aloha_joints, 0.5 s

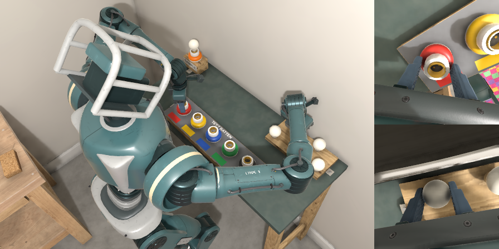R joints 78 35 -91 77 -109 69 -135, 594 -208 53, 26 0 -96, 0 -100 1, 42. L joints 100 48 -121 126 -99 67 -145, 347 185 68, 0 0 -100, -68 -74 0, 50. Torso joints 391. Base. Camera -130 -609 1195, 30 50 -81, 76 -64 -11
[1.749, 0.846, -2.111, 2.198, -1.722, 1.171, -2.533, 0.46, 1.355, 0.617, -1.587, 1.344, -1.907, 1.206, -2.351, 0.38, 0.391, 0.000, 0.000, 0.000]

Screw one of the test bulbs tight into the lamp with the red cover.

[1.723, 0.849, -2.085, 2.196, -1.732, 1.188, -2.196, 0.46, 1.355, 0.616, -1.587, 1.344, -1.907, 1.206, -2.351, 0.29, 0.391, 0.000, 0.000, 0.000]
